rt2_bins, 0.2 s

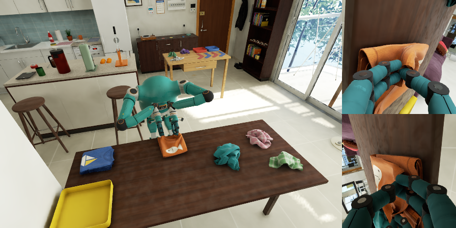R 471 -51 47, 82 6 -57, -58 5 -82, 0, tips 0 -2 144, 12 3 145, -12 1 146. L 497 64 46, 81 -4 -58, 57 24 79, 0, tips 0 8 146, 12 -4 147, -12 -4 148. Base. Camera 1499 -151 959, -80 14 -58, 21 98 -5

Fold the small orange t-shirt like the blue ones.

0 128 128 128 128 128 128 255 128 128 128 128 128 128 128 128 128 127 128 127 129 126 126 255 128 128 128 128 128 128 128 128 128 128 128 128
